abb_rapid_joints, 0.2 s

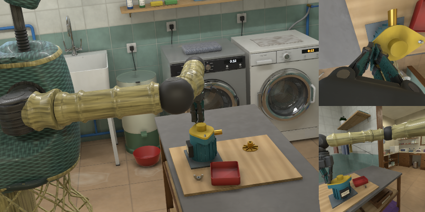R joints 94 8 83 94 94 84 104, 662 214 173, 0 0 -100, -31 -95 0, 3. Torso joints 734. Camera 630 -1586 934, -7 93 -36, 100 4 -9
MoveAbsJ [94.0,8.1,83.5,94.1,93.6,83.9,103.6], vmax, fine, tool0;
g_MoveTo 3.3;
Set_torso [733.6];

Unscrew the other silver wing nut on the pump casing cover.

MoveAbsJ [94.0,8.0,83.8,94.1,93.7,84.2,78.2], vmax, fine, tool0;
g_MoveTo 0.0;
Set_torso [731.7];
